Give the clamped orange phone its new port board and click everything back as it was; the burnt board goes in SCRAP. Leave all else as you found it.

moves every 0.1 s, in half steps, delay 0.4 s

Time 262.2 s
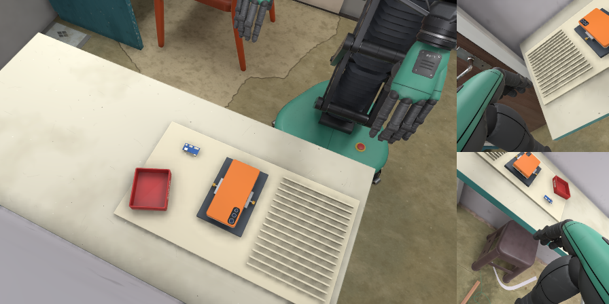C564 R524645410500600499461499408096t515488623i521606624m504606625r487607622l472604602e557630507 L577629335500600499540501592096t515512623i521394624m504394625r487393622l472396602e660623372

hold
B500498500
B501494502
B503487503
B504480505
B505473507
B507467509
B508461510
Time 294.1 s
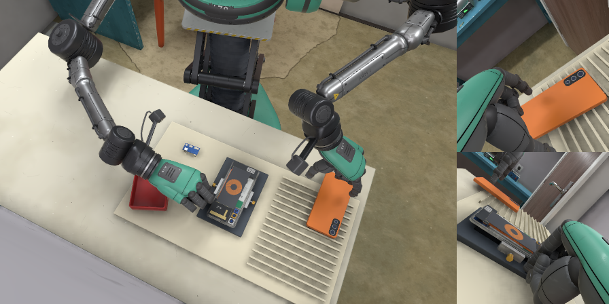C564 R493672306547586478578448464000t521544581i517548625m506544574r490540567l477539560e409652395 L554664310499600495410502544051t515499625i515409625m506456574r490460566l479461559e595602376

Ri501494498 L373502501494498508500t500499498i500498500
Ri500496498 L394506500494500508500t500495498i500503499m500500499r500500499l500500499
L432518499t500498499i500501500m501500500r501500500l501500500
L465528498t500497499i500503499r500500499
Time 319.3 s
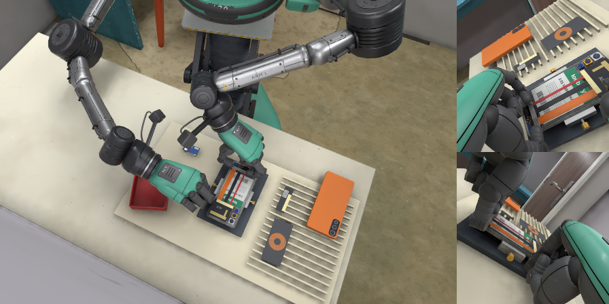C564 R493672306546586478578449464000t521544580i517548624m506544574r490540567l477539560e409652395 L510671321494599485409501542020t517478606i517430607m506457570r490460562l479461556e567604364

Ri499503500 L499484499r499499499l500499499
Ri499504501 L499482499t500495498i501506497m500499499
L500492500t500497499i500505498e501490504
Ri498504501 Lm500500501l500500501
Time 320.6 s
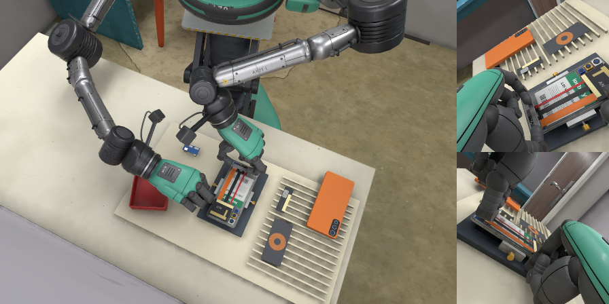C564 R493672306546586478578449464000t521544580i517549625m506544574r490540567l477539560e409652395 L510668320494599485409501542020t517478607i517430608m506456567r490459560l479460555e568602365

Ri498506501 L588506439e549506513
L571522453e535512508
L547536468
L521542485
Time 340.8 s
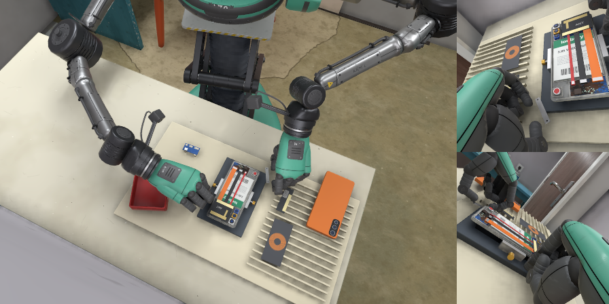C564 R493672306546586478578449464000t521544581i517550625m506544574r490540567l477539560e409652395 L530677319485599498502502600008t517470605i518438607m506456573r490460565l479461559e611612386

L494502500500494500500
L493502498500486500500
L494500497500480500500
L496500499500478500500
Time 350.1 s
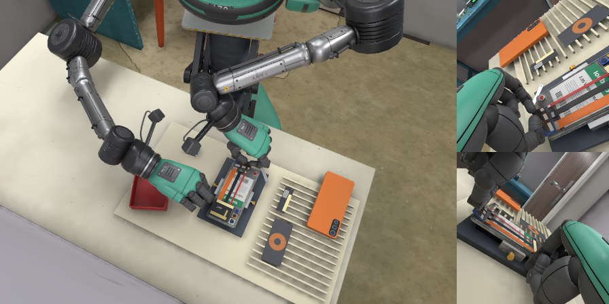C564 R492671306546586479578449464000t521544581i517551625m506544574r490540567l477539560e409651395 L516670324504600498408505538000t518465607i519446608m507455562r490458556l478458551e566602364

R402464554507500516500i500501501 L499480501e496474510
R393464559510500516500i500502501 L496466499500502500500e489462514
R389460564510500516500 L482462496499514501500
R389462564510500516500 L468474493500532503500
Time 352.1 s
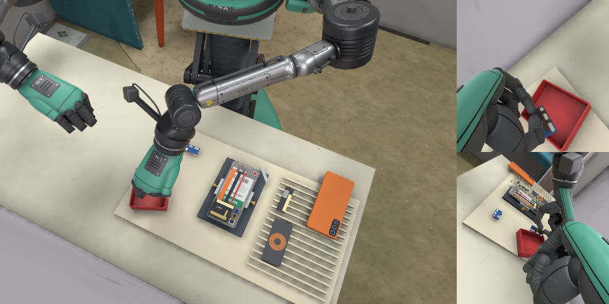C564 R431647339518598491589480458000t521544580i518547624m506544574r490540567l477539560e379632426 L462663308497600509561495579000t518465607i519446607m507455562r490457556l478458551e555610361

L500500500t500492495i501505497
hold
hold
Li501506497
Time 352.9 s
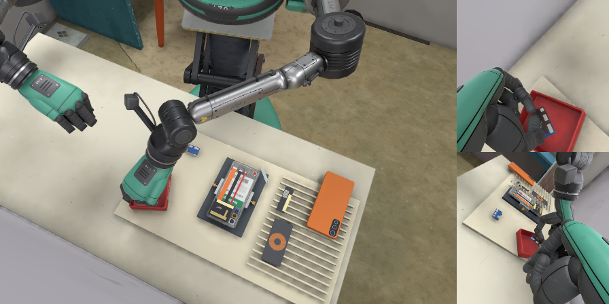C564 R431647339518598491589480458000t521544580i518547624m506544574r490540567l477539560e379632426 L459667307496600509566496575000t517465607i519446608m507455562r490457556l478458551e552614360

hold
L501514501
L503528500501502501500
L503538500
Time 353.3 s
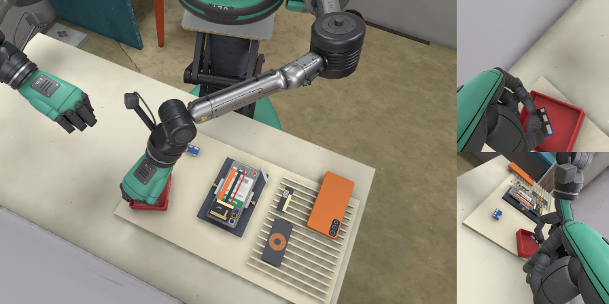C564 R431647339518598491589480458000t521544580i518547624m506544574r490540567l477539560e379632426 L459666308496600509567496574000t517464606i519445608m507455562r490457556l478458551e552614360

L501538499
L501532501
L500524503
hold
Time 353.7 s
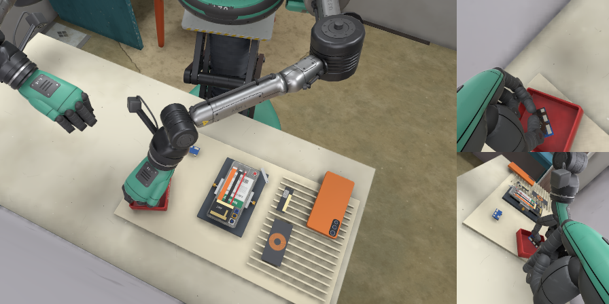C564 R431647339518598491589480458000t521544580i518547624m506544574r490540567l477539560e379632426 L459672307496599510567495574000t517464606i519445608m507455562r490457556l478458551e553616360

L500504500
Lt501492496i501508496
Lt502491495i502509494
Lt502493496i502507495
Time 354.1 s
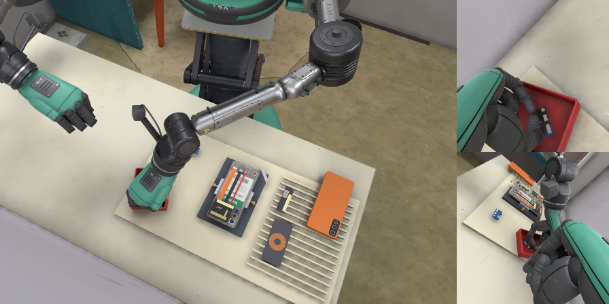C564 R431647339518598491589480458000t521544580i518547624m506544574r490540567l477539560e379632426 L459676308496599510567496574000t517464606i519446608m507455562r490457556l478458551e553619360

Lt500497499i500503499
Lt499500500i498500500
Lt500501500i499499500
Lt500503500i499497500
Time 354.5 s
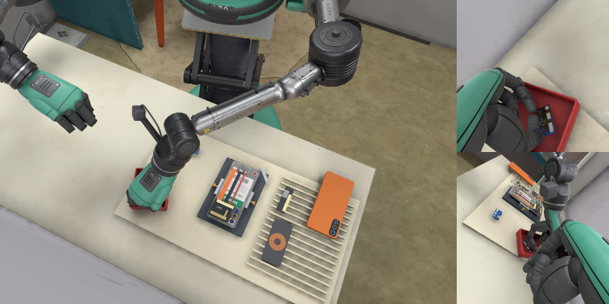C564 R431647339518598491589480458000t521544580i518547624m506544574r490540567l477539560e379632426 L459676307496599510567496574000t518463606i522446609m507455562r490457555l478458551e553619360

Lt500504500i499496500
hold
Lt500501500
Lt500499500
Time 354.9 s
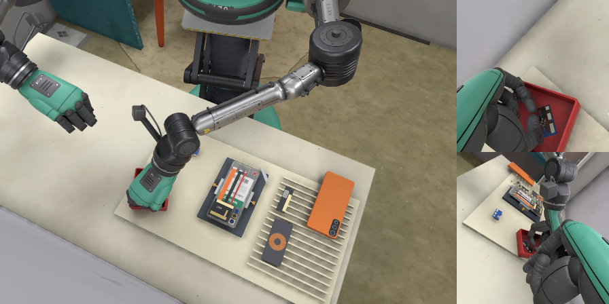C564 R431647339518598491589480458000t521544580i518547624m506544574r490540567l477539560e379632426 L459676308496599510567496574000t517464606i520444609m507455562r490457555l478458551e553619360

L500498500i499499500
L500494500i499499499
L500490500e499488501
L500484500i500498500m500500501r500501501l500500501
L500476500m500501506r500502504l501502503
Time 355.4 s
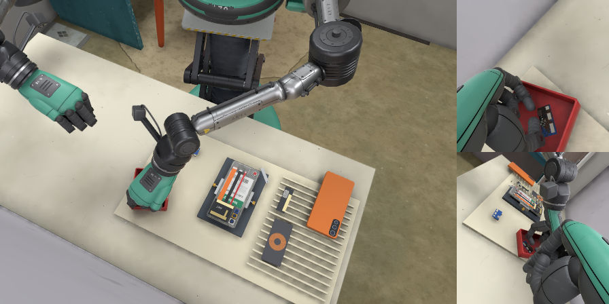C564 R431647339518598491589480458000t521544580i518547624m506544574r490540567l477539560e379632426 L459676308496599510567496574003t517466606i519442608m507455562r490457555l478458551e553619360

L501470501t500501500r500501503l501503504
L500468500m500500506r500501506l501503504
L500468500m500500506l500501505
L500478500t500500501m500500505
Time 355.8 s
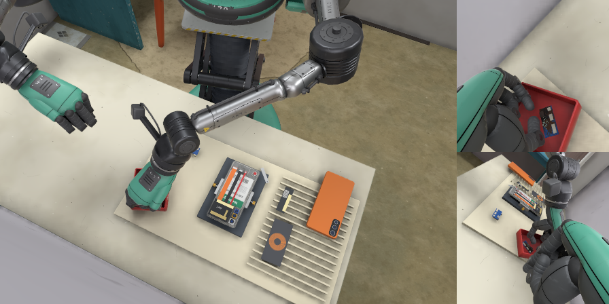C564 R431647339518598491589480458000t521544580i518547624m506544574r490540567l477539560e379632426 L459673308496599510567495574003t517466606i518440608m507456564r490458557l478459552e553617360

Lm500500502r500500502l500499503
Lm500500502r500500502
hold
L501498501t500503500i499497500r500500501
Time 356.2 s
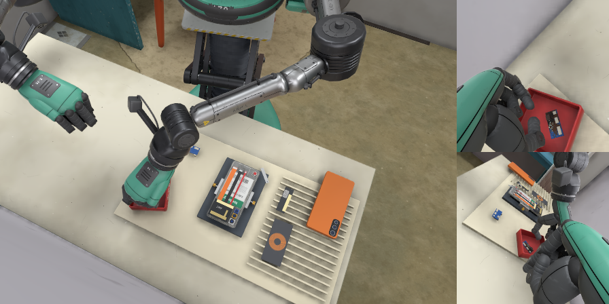C564 R431647339518598491589480458000t521544580i518547624m506544574r490540567l477539560e379632426 L459668307496599510567496574004t517467606i518439608m507456572r490459563l478461558e553615360

L506488509500502500500t500508500i499492500r500501501
L511478514500506500500t499513500i498487499
L518480521499526504500t499511501
L525490531497548506500
R500500500 L539498543497566508500t500503499i500498500e559532498
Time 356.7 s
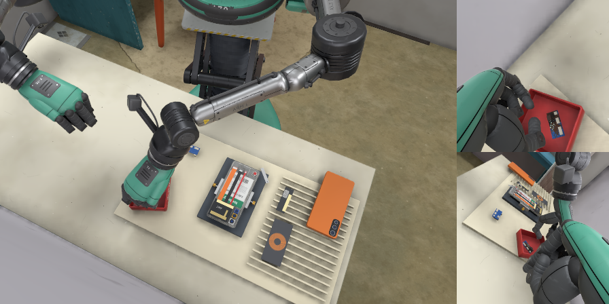C564 R431647339518598491589480458000t521544580i518547624m506544574r490540567l477539560e379632426 L460667308496599510568495573009t517470607i518436608m507456574r490459565l478461560e554614360

L547498554497578508500t500501499e559538501
L553500563498586510500e558544505
L553500566498588510500
L550502560498584510500
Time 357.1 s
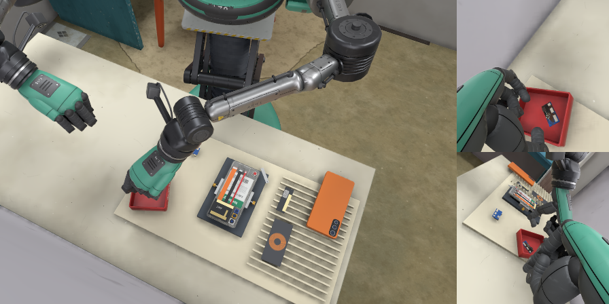C564 R431647339518598491589480458000t521544580i518547624m506544574r490540567l477539560e379632426 L466664316495599509590500544025t517481607i516426607m507456574r490460566l478461560e563617360

L543502553498576510500
L535512541498558507500
L525524531501540504500
L515536519501520501500e504516501
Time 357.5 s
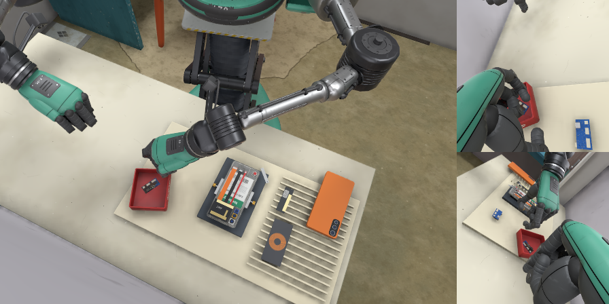C564 R431647339518598491589480458000t521544580i518547624m506544574r490540567l477539560e379632426 L475664327495599509600506493025t516481606i517425607m507456574r490460566l478461560e572626361

L507540507e501512501
L501528501
hold
hold
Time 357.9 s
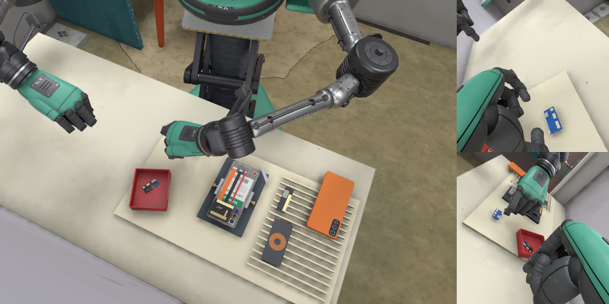C564 R431647339518598491589480458000t521544580i518547624m506544574r490540567l477539560e379632426 L480669334494599510592509463025t516481606i517425607m507456574r490460566l478461560e574631362

hold
hold
hold
L501506501500502500500
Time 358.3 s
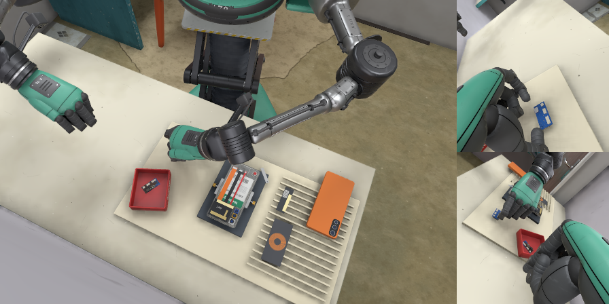C564 R431647339518598491589480458000t521544580i518547624m506544574r490540567l477539560e379632426 L481672334494599510592509463025t516481606i517425607m507456574r490460566l478461560e574632362

L503512503
L503514503
L501512501
L500510500
L500510500
hold
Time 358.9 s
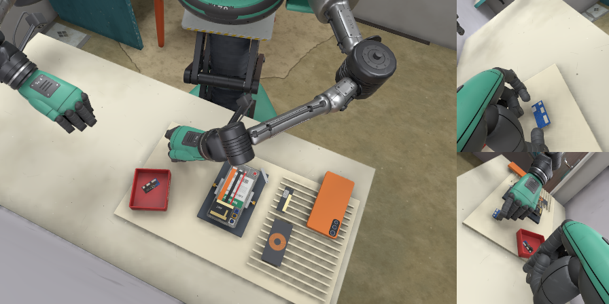C564 R431647339518598491589480458000t521544580i518547624m506544574r490540567l477539560e379632426 L481674334494599510592509462025t516481606i517425607m507456574r490460566l478461560e574633362

hold
hold
Lt500498500i500503500
Lt500495500i500505500
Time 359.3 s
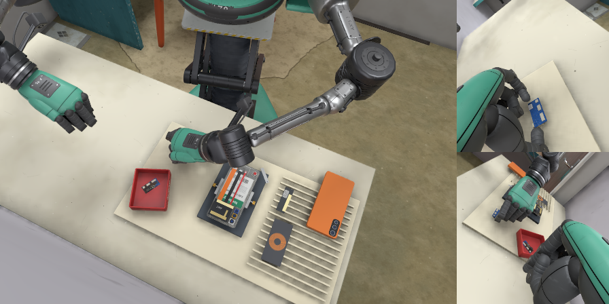C564 R431647339518598491589480458000t521544580i518547624m506544574r490540567l477539560e379632426 L481676334494599510592509462025t516481606i517425607m507456574r490460566l478461560e574634362

hold
Li501505500
Li501505500
Lt501498500i501505500
Lt500501500i499500500m500500499
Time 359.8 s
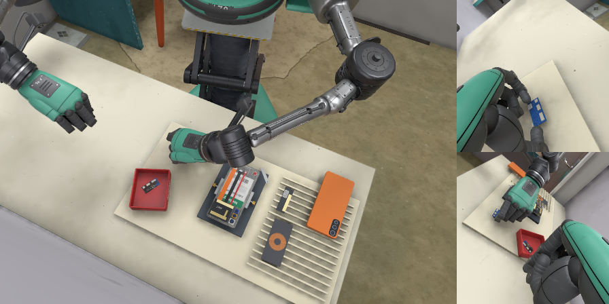C564 R431647339518598491589480458000t521544580i518547624m506544574r490540567l477539560e379632426 L481676334494599510592509462019t516477606i517430607m507456574r490460566l478461560e574634362

Lt500501499i500499499r500500499l501500499
L500498500
L500496500t500499500i500502500m500500499
Lt500498500l500500499
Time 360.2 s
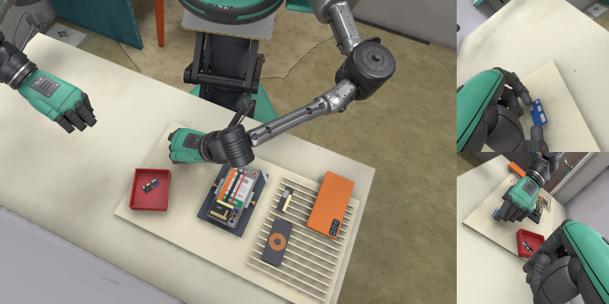C564 R431647339518598491589480458000t521544580i518547624m506544574r490540567l477539560e379632426 L481676334494599510592509462018t517477607i517433608m507456574r490460566l478461560e574634362

Lt500496500i500504500m500500501r500500501l500500501
L501498501t501495500i501505500
hold
Lt501496500i501505500
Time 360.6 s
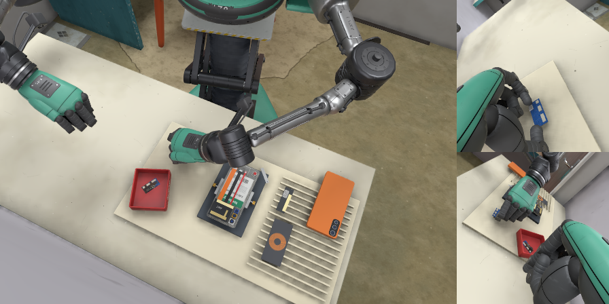C564 R431647339518598491589480458000t521544580i518547624m506544574r490540567l477539560e379632426 L481676334494599510592509462016t517476606i517434608m507456573r490460565l479461558e574634362

Lt500497500i500505500
Lt500497500i500505500
Lt500497500i500505500
Lt500496500i501505500
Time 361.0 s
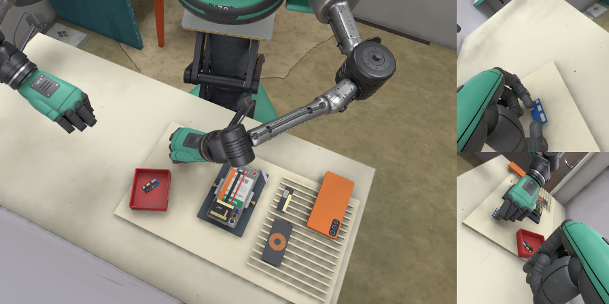C564 R431647339518598491589480458000t521544580i518547624m506544574r490540567l477539560e379632426 L481676334494599510592509462009t518472606i518439608m507456574r490460566l479461560e574634362

Lt500496500i501505500
Lt500496500
Lt500496500i500502500
Lt500496500
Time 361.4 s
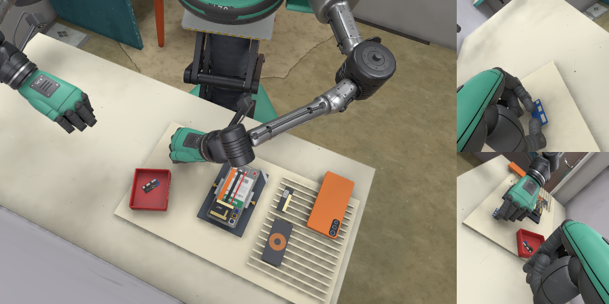C564 R431647339518598491589480458000t521544580i518547624m506544574r490540567l477539560e379632426 L481676334494599510592509462002t518467607i519445608m507456574r490460566l479461560e574634362

hold
Lt500495499
L500498500t500503499i499492500
L500496500t500506500i499490500
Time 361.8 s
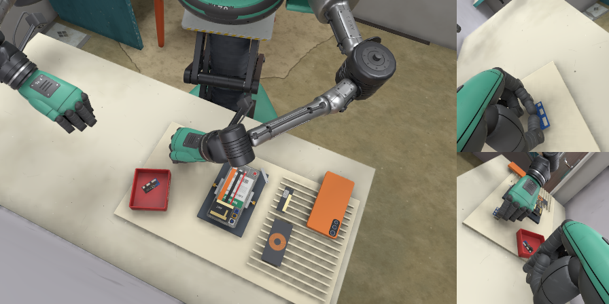C564 R431647339518598491589480458000t521544580i518547624m506544574r490540567l477539560e379632426 L481676334494599510592509462000t518462607i519449608m507456574r490460566l479461560e574634362

L500494500t500506500
Li499497500
hold
hold
L501496501t500505500i499496500
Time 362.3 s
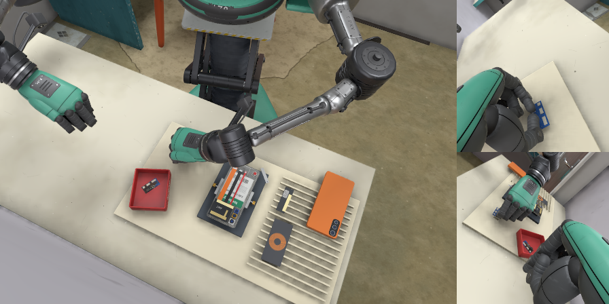C564 R431647339518598491589480458000t521544580i518547624m506544574r490540567l477539560e379632426 L481675334494599510592509462002t518465606i518441607m507456574r490460566l479461560e574634362

L503492500t500510501i499490500
L506492500500502500500t499513500i498487500
L507496499t499510500
hold
L503500500
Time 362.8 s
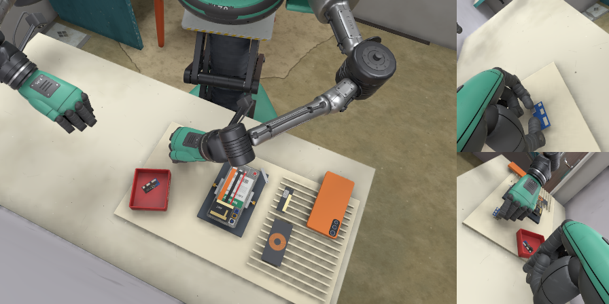C564 R431647339518598491589480458000t521544580i518547624m506544574r490540567l477539560e379632426 L481675334494599510592509462008t517469606i518437608m507456574r490460566l479461560e575633362

hold
hold
hold
L500506500
